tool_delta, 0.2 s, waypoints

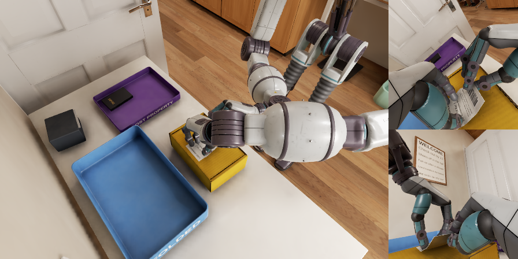R 37 719 514, -76 42 -49, -61 -71 34, 0, tips 21 51 153, 30 63 155, 6 65 154. L -9 726 461, -8 100 -4, 60 2 -80, 30, tips 22 -32 154, 30 -82 154, 6 -84 154. Base. Camera 834, -3 81 59, 100 4 0

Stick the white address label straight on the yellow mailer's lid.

R500501504500500500500t500499500i500501500m500501500 L502500507499500501503t500500500i501493502m500500500
